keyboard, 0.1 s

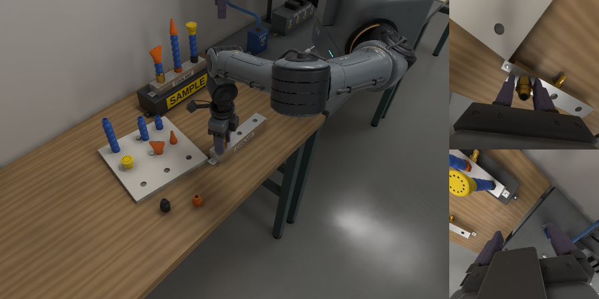R -20 547 1165, 0 100 0, -11 0 99, 94. L -13 753 705, 0 100 0, 38 0 93, 38. Base. Camera 804, -1 74 67, 100 1 0

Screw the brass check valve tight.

L> q11
